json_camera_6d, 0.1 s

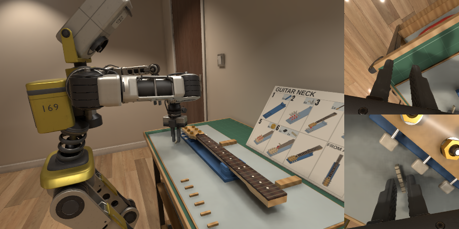R 21 125 985, 7 97 25, 92 4 -39, 16. L -91 -72 1228, 8 96 26, 87 6 -48, 25. Base. Camera 402, -8 -96 -26
{"right": {"position": [0.021, 0.125, 0.985], "rotation": [0.383, -0.259, 0.887, 0.921, 0.037, -0.387], "gripper": 0.016}, "left": {"position": [-0.091, -0.072, 1.228], "rotation": [0.479, -0.266, 0.837, 0.874, 0.061, -0.481], "gripper": 0.025}, "base": [0.000, 0.000, 0.000]}

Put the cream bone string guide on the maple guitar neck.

{"right": {"position": [0.021, 0.125, 0.985], "rotation": [0.383, -0.260, 0.886, 0.921, 0.037, -0.387], "gripper": 0.016}, "left": {"position": [-0.091, -0.072, 1.228], "rotation": [0.479, -0.266, 0.837, 0.874, 0.062, -0.481], "gripper": 0.025}, "base": [0.000, 0.000, 0.000]}
